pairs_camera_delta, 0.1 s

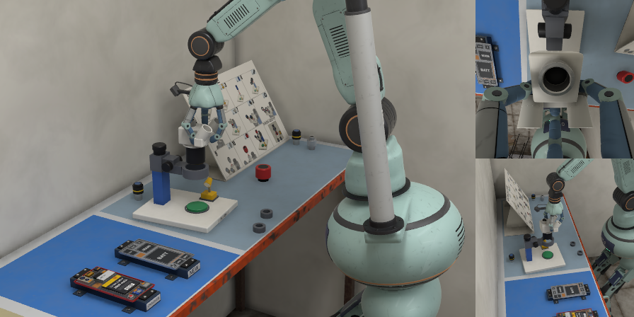R -83 -56 2030, -2 93 38, 80 -21 56, 45, tips 0 -37 145, 32 20 146, -15 9 145. Base. Camera 1683, -1 -93 -37

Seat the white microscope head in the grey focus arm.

position x=-1 y=+3 z=+0 rotation rx=+0.0 ry=-0.4 rz=+0.9 grip=-15 thumb thumb_x=+0 thumb_y=+43 thumb_z=-24 index index_x=-50 index_y=-30 index_z=-40 middle middle_x=+43 middle_y=-25 middle_z=-47 | base forward=+0 left=+0 turn_left=+0.0
